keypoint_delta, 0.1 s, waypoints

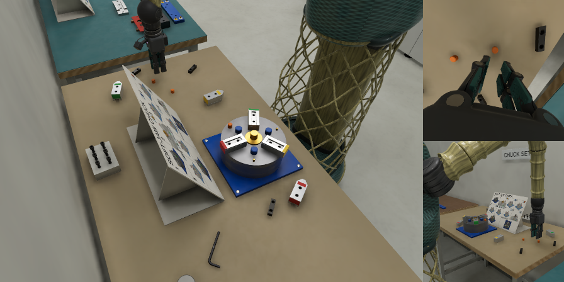R -211 763 1051, 1 100 0, -42 0 91, 26. Base. Camera 832, 1 76 65, 100 -1 0

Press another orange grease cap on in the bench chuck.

R499503499498500500499500500 B500500500
